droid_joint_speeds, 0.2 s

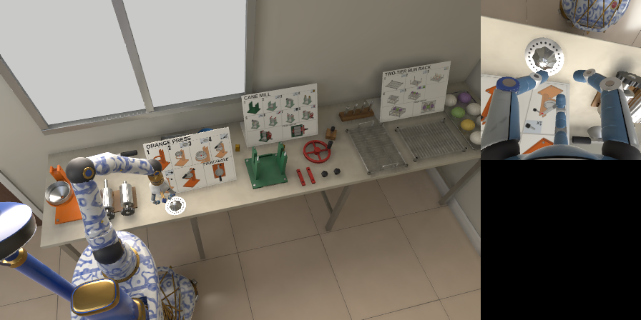R joints -9 28 -55 126 35 43 -137, 344 -216 112, 0 1 -100, 37 93 1, 46, tips 0 -31 146, 27 15 146, -27 16 146. Torso joints 535. Base. Camera -541 -364 1621, 55 -14 -83, -25 -97 0

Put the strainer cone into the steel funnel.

[0.67, 0.35, 0.34, -0.18, 0.30, -0.09, -0.40, 0.67, 0.000, 0.000, 0.000, 0.000, 0.000, 0.000, 0.000, 0.000, 0.000, 0.000, 0.000, 0.000, 0.00]
